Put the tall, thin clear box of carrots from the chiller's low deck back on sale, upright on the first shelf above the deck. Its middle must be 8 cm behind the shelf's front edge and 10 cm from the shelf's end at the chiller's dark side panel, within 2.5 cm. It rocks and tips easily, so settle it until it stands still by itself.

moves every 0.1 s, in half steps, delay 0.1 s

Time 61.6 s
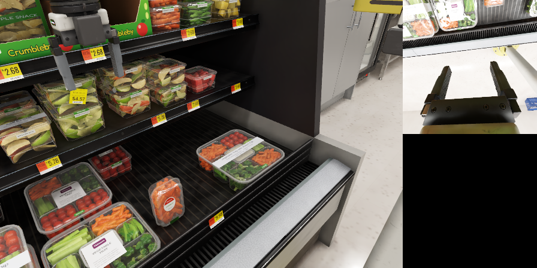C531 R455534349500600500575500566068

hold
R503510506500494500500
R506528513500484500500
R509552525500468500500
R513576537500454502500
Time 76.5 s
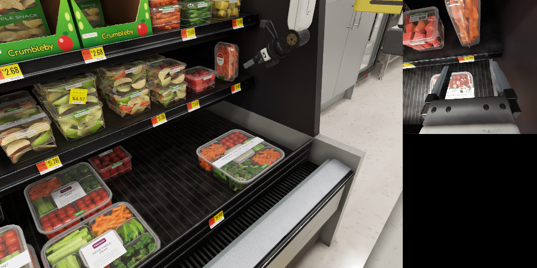C531 R541572486445557561575500566068

done
